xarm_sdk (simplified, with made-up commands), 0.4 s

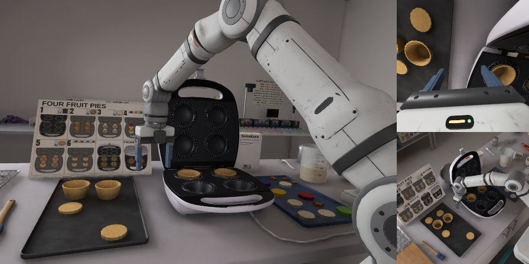R 656 188 100, 0 0 -100, 20 -98 0, 86. Base. Camera -102 352 327, 92 -37 -15, -36 -93 7
arm.set_servo_cartesian([655.7, 188.0, 100.3, 180.0, 0.2, 11.3])
arm.set_gripper_position(663)
base.move(0.0, 0.0, 0.0)

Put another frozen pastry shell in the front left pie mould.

arm.set_servo_cartesian([667.3, 294.4, 87.9, 180.3, 0.1, 18.5])
base.move(0.2, 0.0, 0.0)
